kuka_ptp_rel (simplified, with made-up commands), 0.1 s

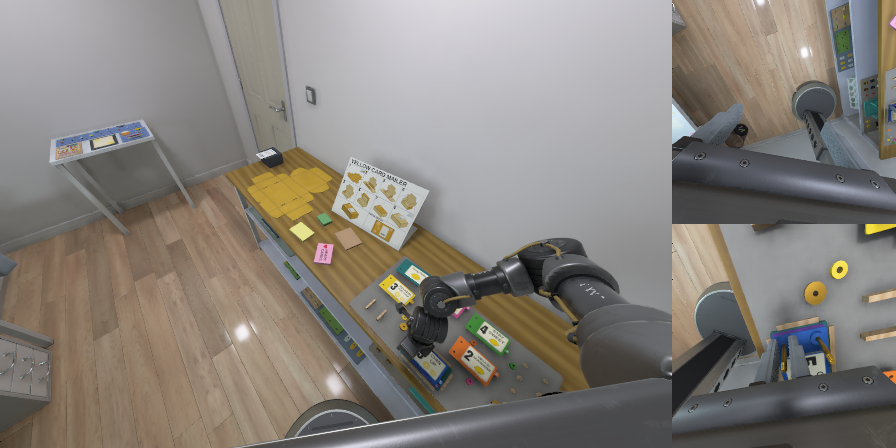R joints 58 40 -114 112 -54 -38 -59, 309 -264 38, 0 0 -100, 55 -84 0, 15. L joints -1 134 11 121 -71 41 134, 349 468 570, 0 0 -100, 0 -100 0, 110. Torso joints 922. Base. Head -7 46. Camera 130 -10 819, 69 -9 -72, -12 -99 0

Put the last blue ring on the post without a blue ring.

R: PTP_REL {A1 -0.08, A2 -0.03, A3 0.00, A4 -0.14, A5 0.11, A6 0.00, A7 -0.13}
R: GRIP(29.6)
